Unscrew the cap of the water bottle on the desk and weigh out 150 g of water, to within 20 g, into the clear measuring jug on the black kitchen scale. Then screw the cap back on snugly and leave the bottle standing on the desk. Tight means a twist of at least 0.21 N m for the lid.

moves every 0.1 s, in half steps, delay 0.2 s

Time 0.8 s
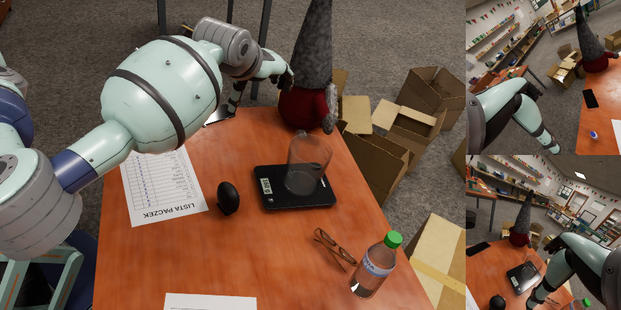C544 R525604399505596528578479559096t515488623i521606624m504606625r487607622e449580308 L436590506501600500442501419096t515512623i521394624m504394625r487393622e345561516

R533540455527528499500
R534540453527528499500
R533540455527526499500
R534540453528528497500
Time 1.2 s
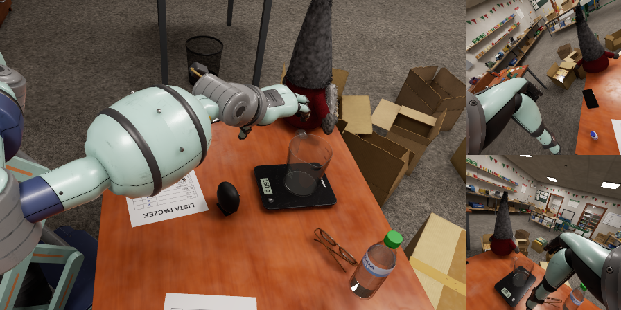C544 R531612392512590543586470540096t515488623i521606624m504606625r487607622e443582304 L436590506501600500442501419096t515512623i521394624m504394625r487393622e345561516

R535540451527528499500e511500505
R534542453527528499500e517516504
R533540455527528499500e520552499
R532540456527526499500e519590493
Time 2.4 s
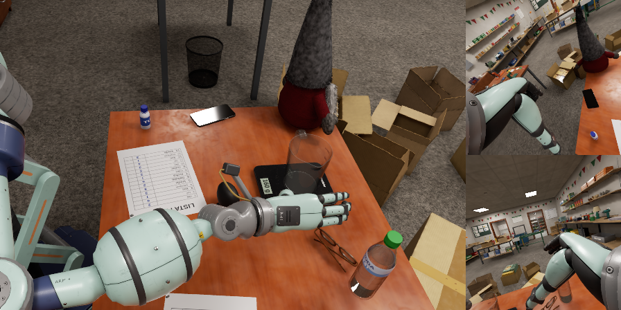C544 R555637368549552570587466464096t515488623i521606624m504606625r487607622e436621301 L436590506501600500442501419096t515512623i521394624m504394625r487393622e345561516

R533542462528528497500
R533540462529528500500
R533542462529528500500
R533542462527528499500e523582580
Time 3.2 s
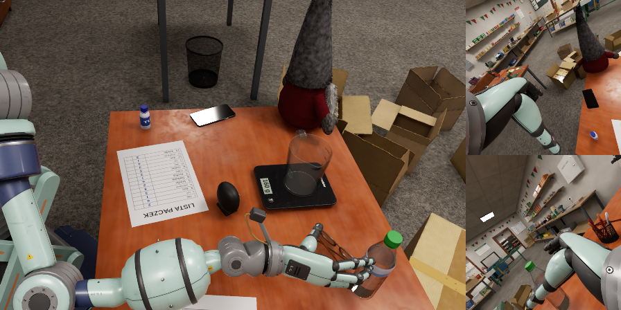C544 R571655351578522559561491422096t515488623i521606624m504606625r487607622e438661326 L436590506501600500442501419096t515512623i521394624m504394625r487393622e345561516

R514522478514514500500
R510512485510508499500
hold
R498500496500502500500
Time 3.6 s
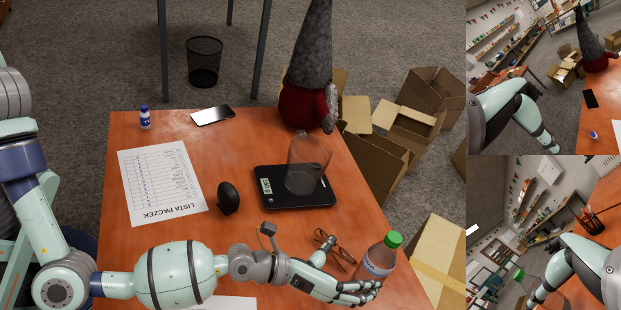C544 R576660346584515552553500415096t515488623i521606624m504606625r487607622e440665333 L436590506501600500442501419096t515512623i521394624m504394625r487393622e345561516

hold
hold
R505508503e521502516
R516524508e528502523
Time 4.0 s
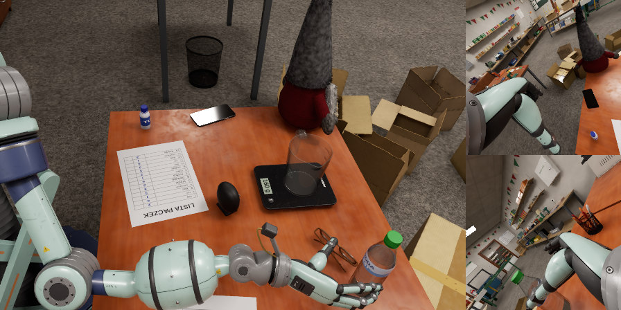C544 R576660346584515552552500415096t515488623i521606624m504606625r487607622e440666334 L436590506501600500442501419096t515512623i521394624m504394625r487393622e345561516

R531542516e542502535
R540556522e551500546
R542556523e557488538 L499498497
R538548523e557472519
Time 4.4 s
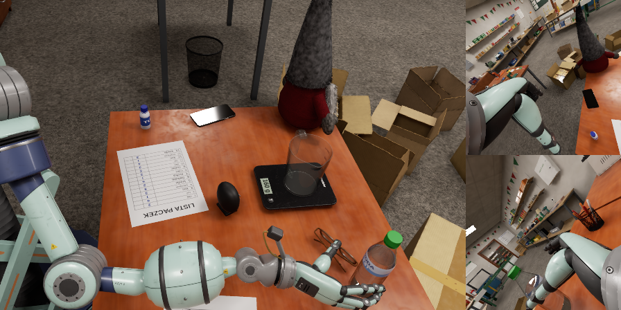C544 R582668350584515552552500415096t515488623i521606624m504606625r487607622e446666338 L436590506501600500442501419096t515512623i521394624m504394625r487393622e345561516

R529534517e554464505
R519522508e544468503
R506510502e530480506
Re518492509
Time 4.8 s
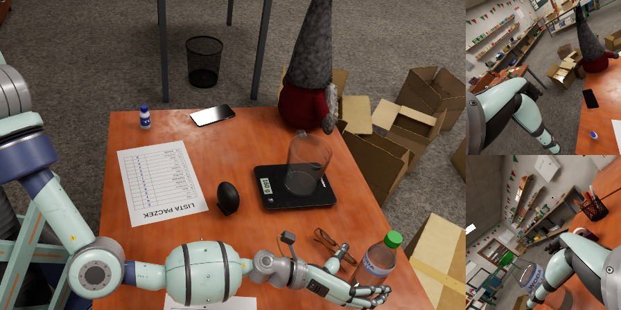C544 R588676354584515552552500415096t515488623i521606624m504606625r487607622e452661338 L436590506501600500442501419096t515512623i521394624m504394625r487393622e345561516

hold
hold
hold
hold
R497496498
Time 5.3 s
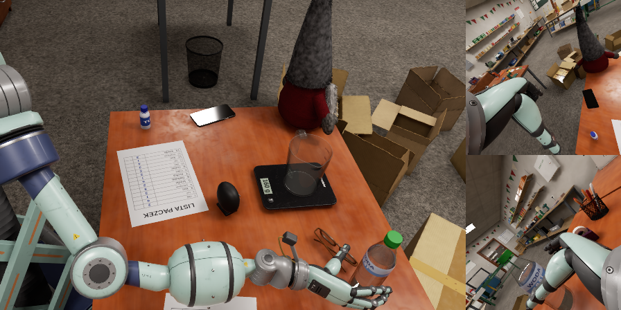C544 R589677354584515551552500415096t515488623i521606624m504606625r487607622e454659337 L436590506501600500442501419096t515512623i521394624m504394625r487393622e345561516

R495496497
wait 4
L498502496
Re514502507 L498508496e508520503
Re513506502 L497514498e508526503
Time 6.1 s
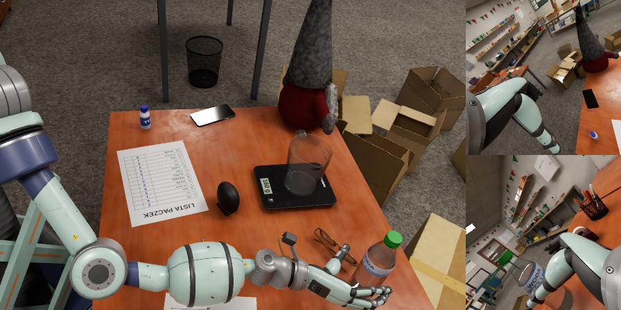C544 R588677354584515551552500415096t515488623i521606624m504606625r487607622e454659337 L436590506501600500442501419096t515512623i521394624m504394625r487393622e345561516

R497498498e514510497 L497520498e509534501
Re515510496 L498522496e509536501
Re516510494 L498526496e509540501
Re517512492 L498530496e509544501
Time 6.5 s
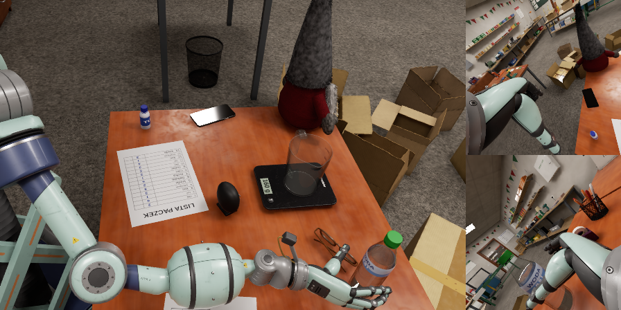C544 R588677354584515551552500415096t515488623i521606624m504606625r487607622e454660335 L436593506501600500442501419096t515512623i521394624m504394625r487393622e345564516

Re517512489 L499534497e509550501
Re518512488 L499538497e509552501
R498498499e519512489 L498540496e509554501
R498498499501500503500e518514491 L497542498e508554503
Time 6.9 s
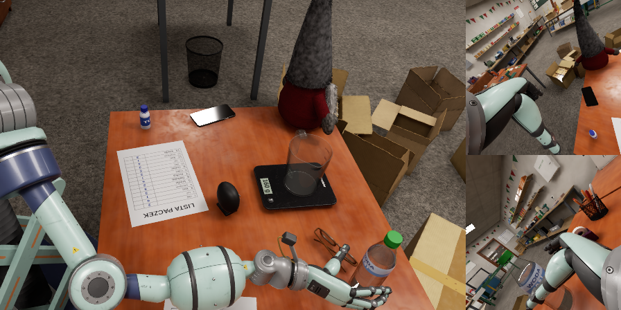C544 R588676353584515551552500415096t515488623i521606624m504606625r487607622e455663329 L436601506501600500442501419096t515512623i521394624m504394625r487393622e345573516

Re517514492 L497542498e508554503
R498496499500500500500e519514493 L497542498e508554503
R497500501e519514493 L498542496e509554501
Re518514495 L499540497e509554501
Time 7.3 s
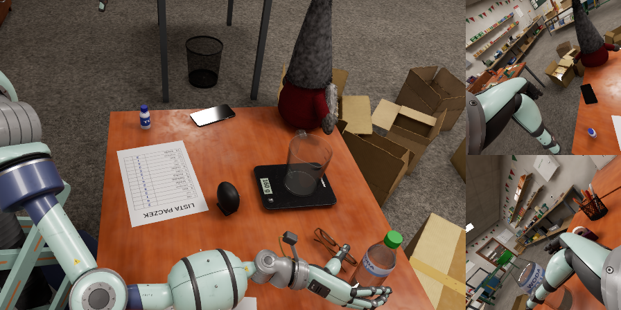C544 R589676353584516551552501414096t515488623i521606624m504606625r487607622e456665325 L436609506501600500442501419096t515512623i521394624m504394625r487393622e345580516

Re517514497 L499538497e509552501
Re518514498 L498536496e509550501
Re517514499 L498534496e509546501
Re518512502 L497528498e509542501
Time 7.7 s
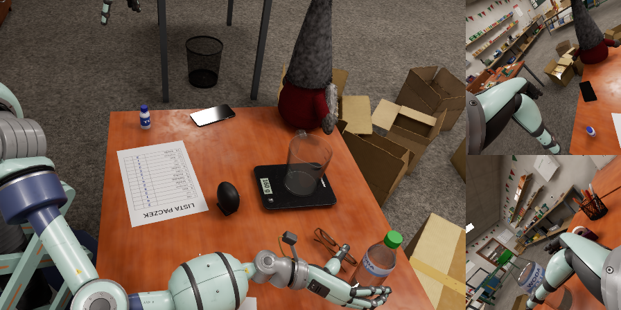C544 R589676354584516551552500415096t515488623i521606624m504606625r487607622e457668322 L436618506501600500442501419096t515512623i521394624m504394625r487393622e345589516

Re517508504 L498524499e508536503
R497502498e516506506 L498520499e508532503
Re514504507 L499516497e508528503
L498510496e508522503
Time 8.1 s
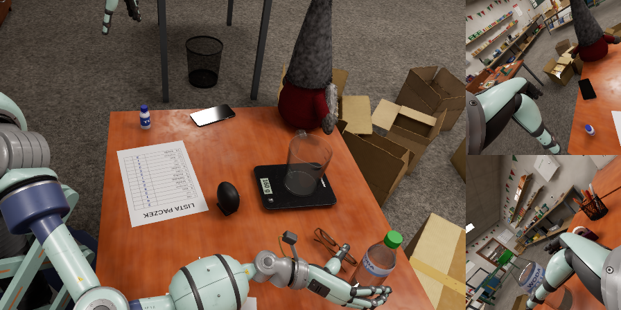C544 R589676354584516551552500414096t515488623i521606624m504606625r487607622e458672320 L436625506501600500442501419096t515512623i521394624m504394625r487393622e345597516

hold
hold
hold
hold
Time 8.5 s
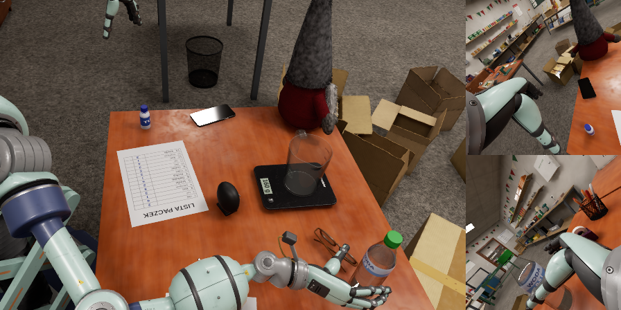C544 R588676354584516551552500415096t515488623i521606624m504606625r487607622e458672319 L436627506501600500442501419096t515512623i521394624m504394625r487393622e345598516

hold
Re512512518
Re509530526
R498498499e508542534
Re509544537
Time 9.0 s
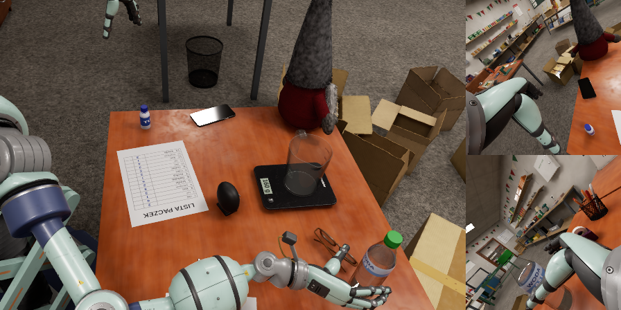C544 R588677354584516551552500414096t515488623i521606624m504606625r487607622e457675321 L436627506501600500442501419096t515512623i521394624m504394625r487393622e345598516

Re509542540
R497498498e508542542
Re509540544
Re511540548
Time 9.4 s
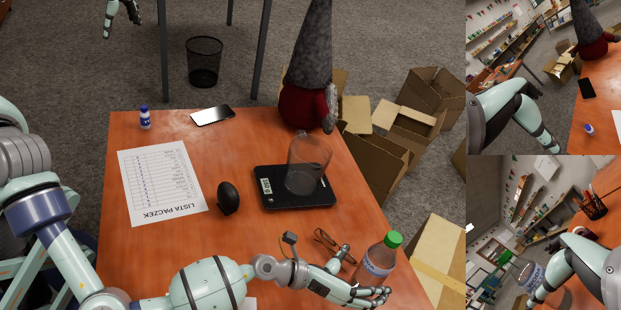C544 R588676354584516551552500415096t515488623i521606624m504606625r487607622e456684326 L436627506501600500442501419096t515512623i521394624m504394625r487393622e345598516

R498498499e512538551
Re512530547
R499498494501494498500
R501500491501486498500e508468477
